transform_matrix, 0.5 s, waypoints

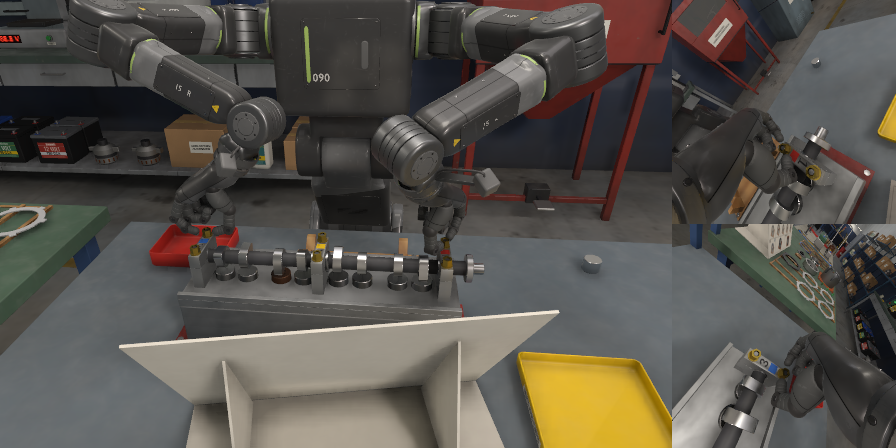R 416 -190 158, 0 0 -100, 1 -100 0, 12, tips 17 28 107, 17 66 108, 6 43 74, -10 40 66, -22 39 60. L 413 201 158, 0 0 -100, 87 -49 0, 12, tips 18 -28 106, 18 -66 108, 6 -43 74, -10 -40 66, -22 -39 60. Base. Camera 1079 128 582, -86 -13 -50, -13 99 -2
right matrix: 1.000 0.007 -0.002 0.416 0.007 -1.000 0.004 -0.190 -0.002 -0.004 -1.000 0.158; gripper: 0.012; thumb: 0.017 0.028 0.107; index: 0.017 0.066 0.108; middle: 0.006 0.043 0.074; ring: -0.010 0.040 0.066; little: -0.022 0.039 0.060
left matrix: 0.493 0.870 0.002 0.413 0.870 -0.493 0.004 0.201 0.004 0.000 -1.000 0.158; gripper: 0.012; thumb: 0.018 -0.028 0.106; index: 0.018 -0.066 0.108; middle: 0.006 -0.043 0.074; ring: -0.010 -0.040 0.066; little: -0.022 -0.039 0.060
base: 0.000 0.000 0.000

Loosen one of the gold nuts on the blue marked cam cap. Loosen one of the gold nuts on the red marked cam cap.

right matrix: 1.000 0.007 -0.001 0.415 0.007 -1.000 0.005 -0.189 -0.001 -0.005 -1.000 0.158; gripper: 0.004; thumb: 0.017 0.033 0.107; index: 0.018 0.061 0.108; middle: 0.006 0.043 0.075; little: -0.021 0.038 0.060
left matrix: 0.493 0.870 0.002 0.414 0.870 -0.493 0.004 0.201 0.005 0.000 -1.000 0.158; gripper: 0.005; thumb: 0.018 -0.033 0.106; index: 0.019 -0.061 0.108; middle: 0.006 -0.043 0.075; ring: -0.010 -0.040 0.067; little: -0.021 -0.039 0.060
